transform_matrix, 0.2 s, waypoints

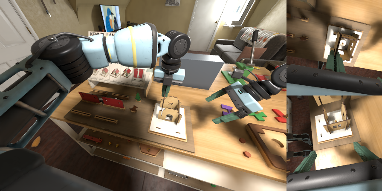R 538 -192 957, 0 57 -82, 100 0 0, 110. L 561 11 976, 0 0 -100, -2 -100 0, 3. Base. Head 15 42. Camera 212 21 1266, 72 19 -67, 26 -97 0
right matrix: -0.004 1.000 -0.002 0.538 0.824 0.004 0.566 -0.192 0.566 0.000 -0.824 0.957; gripper: 0.110
left matrix: 1.000 -0.019 -0.003 0.561 -0.019 -1.000 0.001 0.011 -0.003 -0.001 -1.000 0.976; gripper: 0.003
base: 0.000 0.000 0.000
head: 0.262 0.733

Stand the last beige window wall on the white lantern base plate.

right matrix: -0.003 1.000 -0.002 0.537 0.824 0.004 0.566 -0.192 0.566 0.000 -0.824 0.957
left matrix: 1.000 -0.019 -0.001 0.562 -0.019 -1.000 -0.001 0.008 -0.001 0.001 -1.000 0.968; gripper: 0.000
head: 0.257 0.734
